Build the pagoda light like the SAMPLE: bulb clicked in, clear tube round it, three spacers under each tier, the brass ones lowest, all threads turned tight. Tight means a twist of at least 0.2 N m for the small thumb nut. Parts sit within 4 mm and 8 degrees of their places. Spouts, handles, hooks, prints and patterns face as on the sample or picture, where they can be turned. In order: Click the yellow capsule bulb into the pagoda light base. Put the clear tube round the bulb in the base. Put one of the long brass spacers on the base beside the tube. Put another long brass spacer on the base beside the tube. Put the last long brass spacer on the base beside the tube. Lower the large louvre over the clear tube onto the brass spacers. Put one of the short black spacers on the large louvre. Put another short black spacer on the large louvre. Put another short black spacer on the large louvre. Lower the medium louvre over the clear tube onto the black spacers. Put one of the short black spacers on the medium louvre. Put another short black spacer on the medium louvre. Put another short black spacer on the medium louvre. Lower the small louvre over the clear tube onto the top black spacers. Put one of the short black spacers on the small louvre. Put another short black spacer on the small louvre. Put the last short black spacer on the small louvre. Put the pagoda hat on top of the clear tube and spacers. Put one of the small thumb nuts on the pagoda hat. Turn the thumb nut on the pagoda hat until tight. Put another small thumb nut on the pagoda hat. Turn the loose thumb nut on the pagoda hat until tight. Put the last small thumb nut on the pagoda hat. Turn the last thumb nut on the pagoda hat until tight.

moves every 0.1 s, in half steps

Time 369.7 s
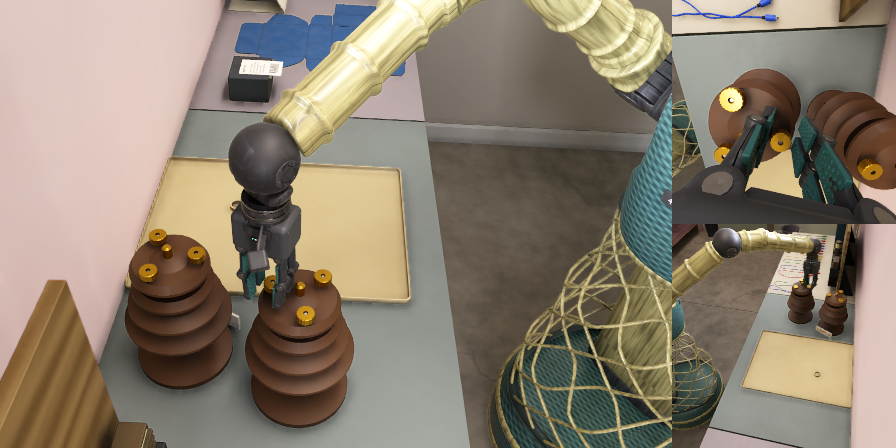C544 R483676403499600500407499536033e567583481

R506498499500442498500
R500500498500500500500
R494500501500558502500
R489500504500600500500
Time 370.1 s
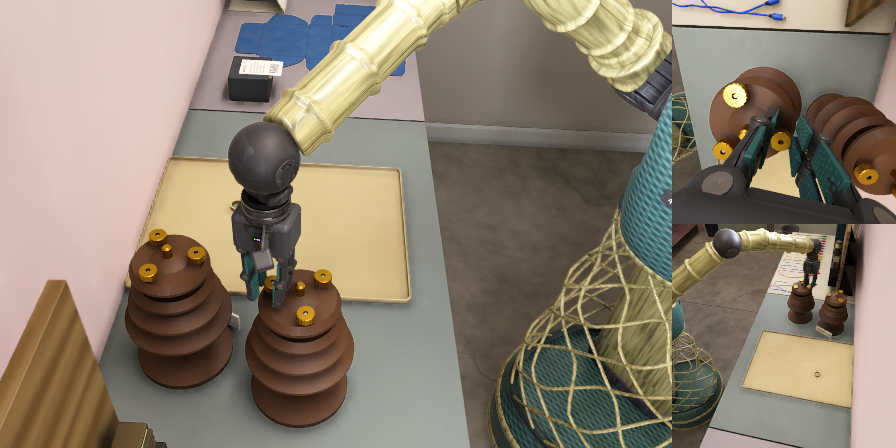C544 R483676403500600500408500538026e566583482

R489500506500616500500e520492467
R490500508500618502490e522490468
R492500511500618502500e527488464
R495500513502620500500e529490463
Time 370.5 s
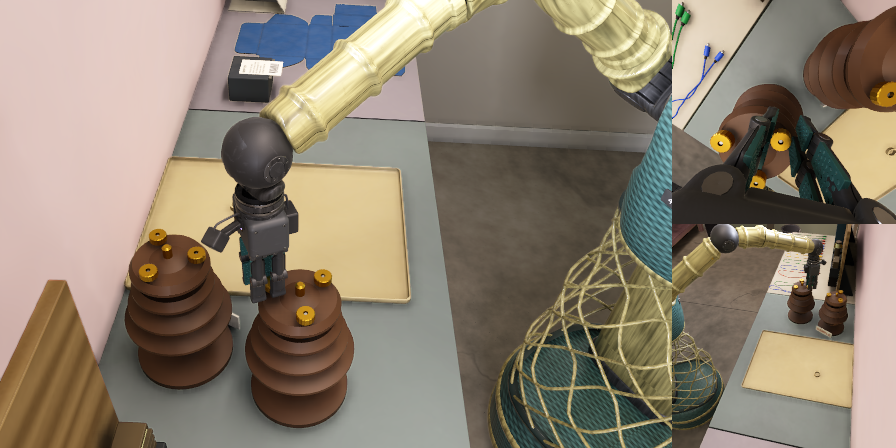C544 R481676405500600499472500596026e571581475

R497500514502620500500
R501500514502618500500
R504500513502618500500
R506500511502618500500
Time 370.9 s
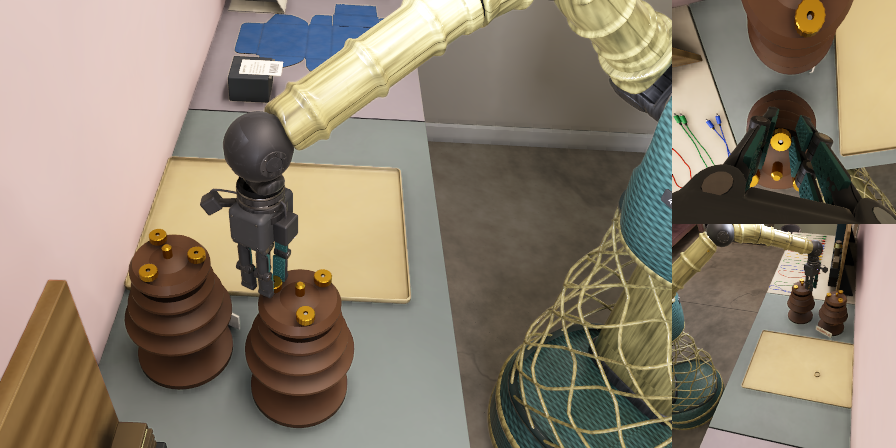C544 R481676408500600499558501582026e578578467

R508500510502618500500
R511500508502618500500
R513500505502618500500
R512500500502608500510
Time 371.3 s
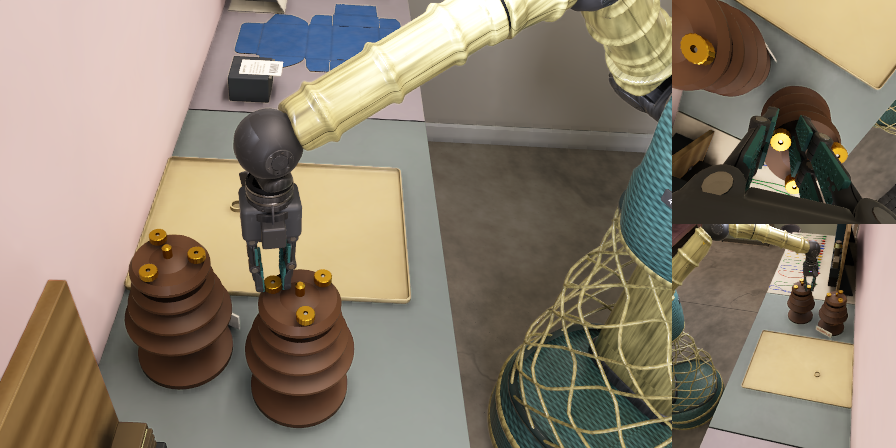C544 R484676410499600499600501508026e587577457

R506500499502560498507
R500500500502506498500
R495502503500476500500
R496500501500464500500
